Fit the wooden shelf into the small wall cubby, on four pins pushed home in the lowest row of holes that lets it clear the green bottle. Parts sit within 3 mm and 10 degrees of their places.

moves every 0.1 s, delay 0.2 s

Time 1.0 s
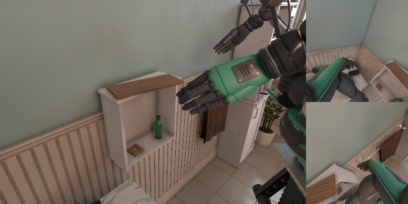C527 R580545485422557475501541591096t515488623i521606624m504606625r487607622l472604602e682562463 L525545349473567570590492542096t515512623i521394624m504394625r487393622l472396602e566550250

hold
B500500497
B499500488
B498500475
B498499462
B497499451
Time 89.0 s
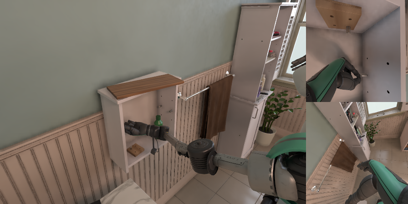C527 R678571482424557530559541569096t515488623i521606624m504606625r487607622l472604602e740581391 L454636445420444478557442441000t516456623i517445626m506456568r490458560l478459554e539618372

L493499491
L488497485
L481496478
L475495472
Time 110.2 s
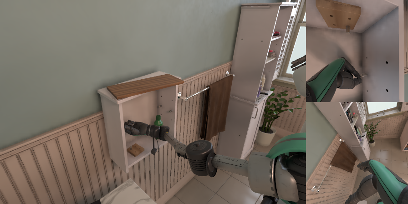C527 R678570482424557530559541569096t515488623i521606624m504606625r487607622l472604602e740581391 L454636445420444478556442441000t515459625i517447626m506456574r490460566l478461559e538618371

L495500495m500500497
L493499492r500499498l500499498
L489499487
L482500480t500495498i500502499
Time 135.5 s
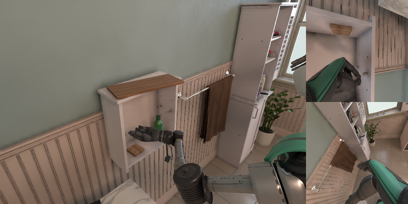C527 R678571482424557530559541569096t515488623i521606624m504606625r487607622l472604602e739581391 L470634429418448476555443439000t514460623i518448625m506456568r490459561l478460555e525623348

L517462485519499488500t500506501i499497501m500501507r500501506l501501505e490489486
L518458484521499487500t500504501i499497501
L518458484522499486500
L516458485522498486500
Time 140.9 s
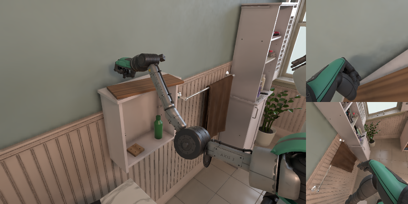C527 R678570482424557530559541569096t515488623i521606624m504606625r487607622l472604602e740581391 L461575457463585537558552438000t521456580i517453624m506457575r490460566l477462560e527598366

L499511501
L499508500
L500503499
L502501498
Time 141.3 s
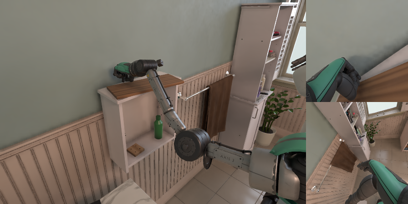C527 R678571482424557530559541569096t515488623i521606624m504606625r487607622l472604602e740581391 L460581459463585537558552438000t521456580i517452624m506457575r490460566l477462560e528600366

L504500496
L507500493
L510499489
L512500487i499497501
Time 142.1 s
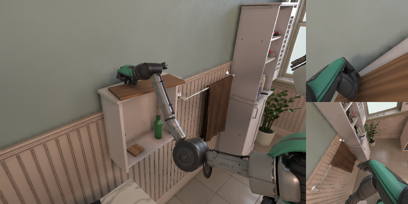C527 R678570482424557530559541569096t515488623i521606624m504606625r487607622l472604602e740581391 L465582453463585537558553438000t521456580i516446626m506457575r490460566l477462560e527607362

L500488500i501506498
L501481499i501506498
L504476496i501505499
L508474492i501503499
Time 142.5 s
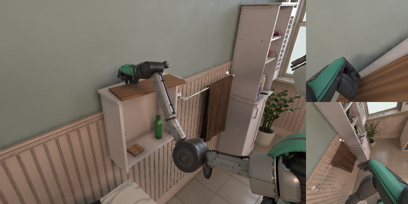C527 R678571482424557530559541569096t515488623i521606624m504606625r487607622l472604602e740581391 L465579452463585537558552438000t521456580i517448626m506457575r490460566l477462560e526606362

L510477490
L510481489i499500500
L507488492i499500500
hold
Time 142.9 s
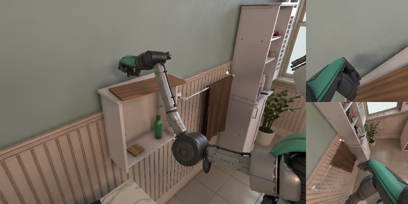C527 R678571482424557530559541569096t515488623i521606624m504606625r487607622l472604602e740581391 L468569449463585537558552438000t521456580i518454624m506457575r490460566l477462560e526601363

Li500499500
L500500500
Li500499501
Lt500500504i499495502m500500501
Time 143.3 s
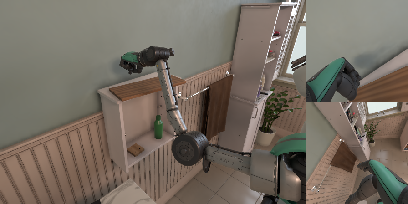C527 R678570482424557530559541569096t515488623i521606624m504606625r487607622l472604602e740581391 L470566447463585537558552438000t521456580i517453624m506457575r490460566l477462560e526601363

Lt499503521i499480504m499498515r500502508l501501502
Lt496523540i500463504m498486536r499498529l501501519
Lt495546539i503453499m498455547r498469552l498484542
Lt496549524i503464498m499441535r497442547l494449544
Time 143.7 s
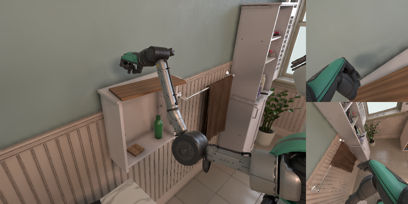C527 R678570482424557530559541569096t515488623i521606624m504606625r487607622l472604602e740581391 L470566447463585537558552438000t521456592i516442627m506457583r490461571l478462561e526601363

Lt498535506i504480497m500451515r499441526l494437525
Lt499517498i503487496l496452502
Lt499508498m500491499r500483498l500481495
Lr500491499l501493496
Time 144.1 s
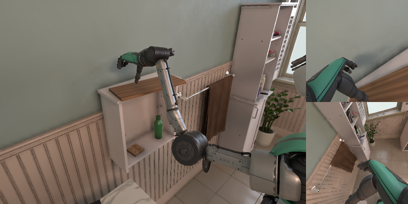C527 R678570482424557530559541569096t515488623i521606624m504606625r487607622l472604602e740581391 L470566447463585537558552438092t516507625i520401626m504399626r488405623l472410609e526601363

L501500499501500500500t500494501i500501500m500504500r500501499l500504502
L504499495502500502500t500489501i500506500m500510500r500510500l500510504
L510498490505500505500t500488501i500508499m500512500l500512504
L518497482509500508500t500488500i500506499m500512500r500511500l500511502
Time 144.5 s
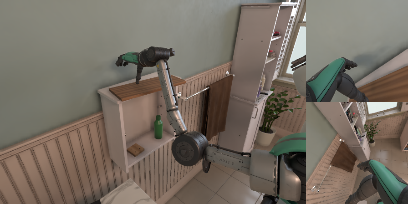C527 R678571482424557530559541569096t515488623i521606624m504606625r487607622l472604602e740581391 L471566447463585538558553438094t515508624i521401626m504396625r488397622l473404607e526601363

L525499475512499511500t500488500i500508499m500512500r500511500l500511500
L531501469515499515500t500488500i500511500m500512500r500511500l500510499e501547468
L535504468517499517500t500488500i500511500m500512500r500511500l500510500
L534510470518499518500t500489500i500512500m500512500r500512500l500504500
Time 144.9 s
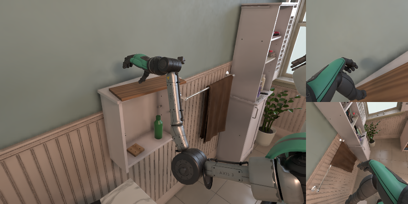C527 R678571482424557530559541569096t515488623i521606624m504606625r487607622l472604602e740581391 L478565439451572549550569448066t515493625i521411625m504412625r488412622l473420609e525613357

L531517474519499519500t500490500i500512500m500512500r500512500l500505500
L528525479519499519500t500491500i500512500m500511500r500511500
L524530484519499518500t500497500i500503500m500501500r500505500l500501500
L519531489518499517500t501484496i500508498m500504499r500503500l500501500
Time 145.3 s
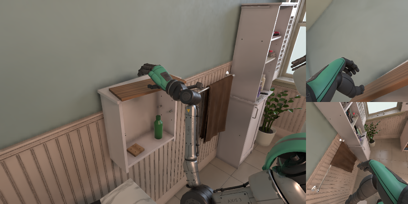C527 R678570482424557530559541570096t515488623i521606624m504606625r487607622l472604602e740581391 L492569428434541564528591470038t515480625i521426626m504427625r488426622l473427609e531636340

L513530494516499516500t500497500i500502500m500502500e565540493
L504525502512499512500t500492498i500506499m500504499e555526507
L496519510507499508500t501486496i500510498m500506499
L489510516t500504501i500499500m499500500
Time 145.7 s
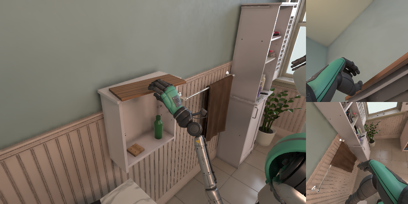C527 R678570482424557530559541570096t515488623i521606624m504606625r487607622l472604602e740581391 L499580424428508569505600494023t516470623i521433625m504431625r488431622l473429609e555657331

L485505518501500501500m500499501
L484501517t499512503m500497501
L487500514i500497501
L491499509
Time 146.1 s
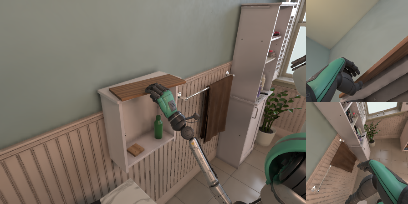C527 R678571482424557530559541569096t515488623i521606624m504606625r487607622l472604602e740581391 L494584430428501569500600499024t516472624i521433625m504432625r488431622l473429609e566660340

L494500506
L496499504
L498500502
hold
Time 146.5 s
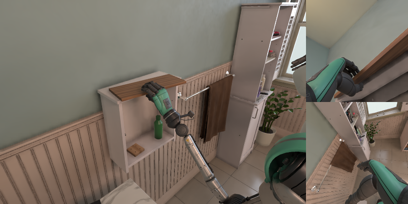C527 R678570482424557530559541569096t515488623i521606624m504606625r487607622l472604602e740581391 L491584434428501569500600499028t515475624i521431626m504432625r488431622l473429609e565658346

hold
hold
L501500501
hold
L502501502500499501500
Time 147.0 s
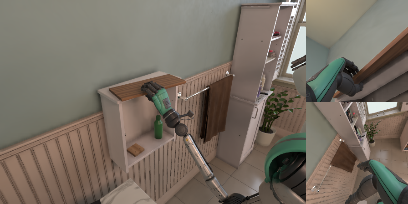C527 R678570482424557530559541569096t515488623i521606624m504606625r487607622l472604602e740581391 L490584435428501569500600499028t515475624i521431626m504432625r488431622l473429609e565657346

L502501502
hold
hold
hold
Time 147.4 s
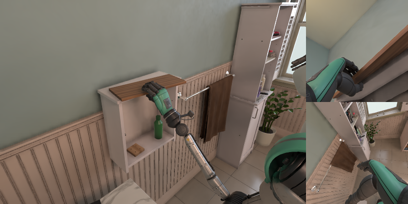C527 R678571482424557530559541569096t515488623i521606624m504606625r487607622l472604602e740581391 L491584435427500568499600499028t515475624i521431626m504432625r488431622l473429609e568658348

Lt500497500i500504500m500503500r500503500l500503500
Lt500495500i500506500m500505500r500506500l500505500
Lt500495500i500506500l500505500
Lt500495500i500506500m500505500r500506500l500505500
Lt500496500i500506500m500505500r500506500l500505500
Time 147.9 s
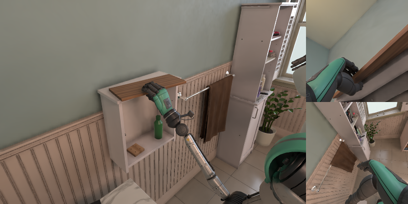C527 R678570482424557530559541569096t515488623i521606624m504606625r487607622l472604602e740581391 L491584435427500568499600499021t515471624i521436626m504435625r488435622l472432609e568658348

Lt500496500i500506500m500505500r500506500l500505500
Lt500496500i500503500m500505500r500506500l500505500
Lt500496500i500501499m500505500r500501499l500505500
Lt500498500m500500499l500505500
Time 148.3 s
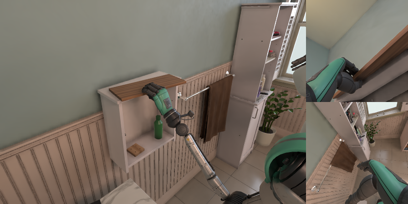C527 R678570482424557530559541569096t515488623i521606624m504606625r487607622l472604602e740581391 L491584435427500568499600499011t515467624i521441626m504440626r488441622l472438609e568657348

Lt500495498i500506498m500501498r500503499l500506500
Lt501490497i499509498m500503498r500502499l500502500
Lt501486495i499511497m500505498
Lr500502499l501502499
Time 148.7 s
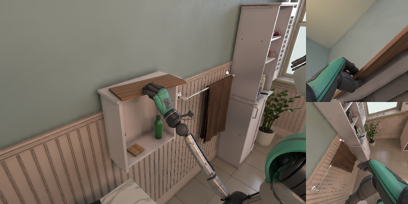C527 R678570482424557530559541569096t515488623i521606624m504606625r487607622l472604602e740581391 L491584435427500568499600499009t515465624i521442626m504441625r488441622l472443610e568657348

hold
hold
L502501498
L504501495
L506501493
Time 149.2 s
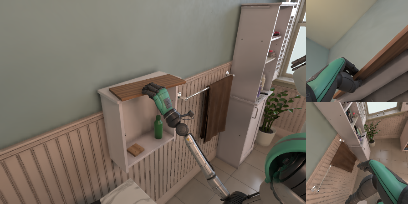C527 R678571482424557530559541569096t515488623i521606624m504606625r487607622l472604602e740581391 L491584435427500568499600499007t515464624i521442626m504442625r487442622l472443609e567657348

L506500493
L504500496
hold
L501500500
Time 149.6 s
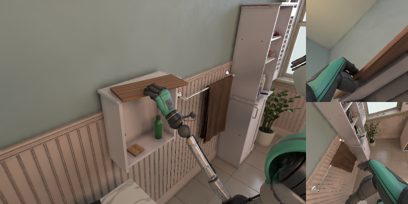C527 R678570482424557530559541569096t515488623i521606624m504606625r487607622l472604602e740581391 L493584433427500568499600499007t515465624i521443626m504442625r487442622l472444609e568659346

hold
Lt501489497i500507498m500503500r500501500l501500500
Lt500496499i500502499m500501500l501500500
Lt500501500i500499500m500499500r500499500l500499500
Lt500501500i500499500r500499500l500499500
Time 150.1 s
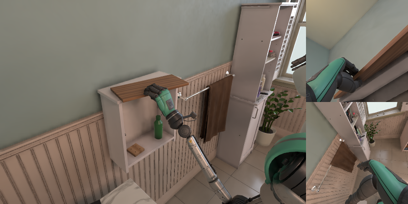C527 R678570482424557530559541569096t515488623i521606624m504606625r487607622l472604602e740581391 L493584433427500568499600499007t515465624i521442626m504442625r487442622l472444609e568659345

Lt500502500i500498500m500498500r500498500l500498500
Lt500502500i500498500m500497500r500497500l500497500
Lt500505500i500493500m500494500r500494500l500493500
Lt500505500i500493500m500494500r500494500l500490500
Lm500496500
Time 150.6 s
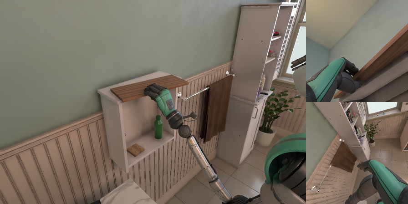C527 R678570482424557530559541569096t515488623i521606624m504606625r487607622l472604602e740581391 L494584433427500568499600499013t515467625i521439626m504439626r487439622l472442609e568659345

Li500498500l500495500
hold
Li500501499
L499500500
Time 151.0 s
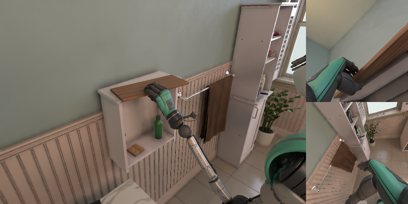C527 R678570482424557530559541569096t515488623i521606624m504606625r487607622l472604602e740581391 L494584433427500568499600499023t515472624i521433626m504434625r487434622l472432609e568659345

L495500505
L492500509e493496506
L494499507e493497503
Le497499500
hold
